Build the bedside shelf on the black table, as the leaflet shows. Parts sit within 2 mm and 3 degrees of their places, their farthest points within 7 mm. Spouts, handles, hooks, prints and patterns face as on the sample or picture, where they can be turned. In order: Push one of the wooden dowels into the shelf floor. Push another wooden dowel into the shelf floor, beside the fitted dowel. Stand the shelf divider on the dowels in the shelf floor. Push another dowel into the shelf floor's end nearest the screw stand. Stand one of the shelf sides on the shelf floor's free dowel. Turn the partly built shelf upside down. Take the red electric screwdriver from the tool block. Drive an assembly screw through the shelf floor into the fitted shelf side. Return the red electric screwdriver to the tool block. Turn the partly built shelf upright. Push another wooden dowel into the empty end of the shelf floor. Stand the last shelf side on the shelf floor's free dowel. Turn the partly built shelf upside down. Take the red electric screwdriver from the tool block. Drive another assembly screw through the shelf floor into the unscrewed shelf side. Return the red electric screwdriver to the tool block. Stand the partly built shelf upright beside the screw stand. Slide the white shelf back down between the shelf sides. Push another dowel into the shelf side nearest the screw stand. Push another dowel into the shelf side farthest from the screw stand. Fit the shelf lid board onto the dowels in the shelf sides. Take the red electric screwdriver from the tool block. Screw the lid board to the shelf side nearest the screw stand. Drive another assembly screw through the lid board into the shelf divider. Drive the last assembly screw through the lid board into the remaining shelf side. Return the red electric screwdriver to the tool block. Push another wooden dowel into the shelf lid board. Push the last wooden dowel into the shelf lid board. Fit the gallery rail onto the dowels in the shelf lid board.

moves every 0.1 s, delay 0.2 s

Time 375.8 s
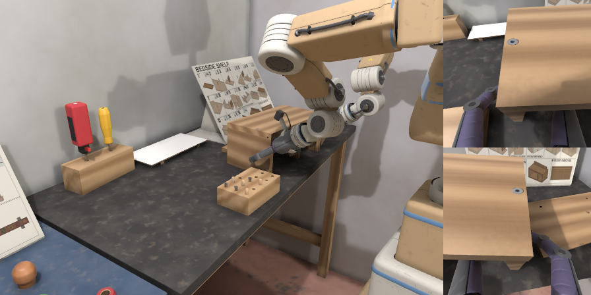C521 R574593532438552558568500573036t500474646i500526646e631514529 L525593480438552558568500573035t500526646i500474647e532515424

R493488507513500514500t500516495i500477492 L493488506513500514500t500485495i500523492
R493488506512500513500t500497502i500505502 L493488506512500513500t500503502i500495502
R494490505510500510500 L494490506510500510500
R494492505508500508500t500501500i500497500 L496493505507500508500t500499501i500503500
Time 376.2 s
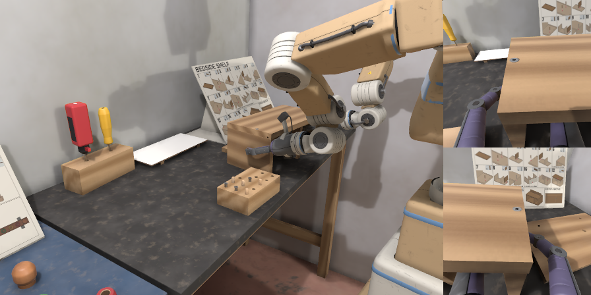C521 R570588535430528566568500573013t500483644i500513643e629519525 L522588483429528565568500573013t500516643i500487644e536522425

R496496504504499505500t500522490i500469485 L497495504504500505500t500479491i500531485
R498498502t500537479i500451466 L498497502t500464479i500549466
R499498500501500501500t500498501i500501501 L500498501t500503502i500498502
Rt500513495i500479490 L501498500501500500500t500488496i500519492
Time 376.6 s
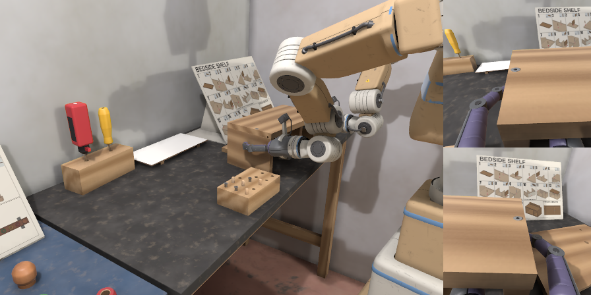C521 R568587537428518567568500574010t500486643i500512644e627520522 L520587485428518567568500573009t500514643i500488644e538524426

Rt500527484i500461473 L501498500t500473486i500538475
Rt500535476i500452460 Lt500464475i500548458
Rt500534477 Lt500466476i500548459
Rt500535477i500452460 Lt500465475i500549458
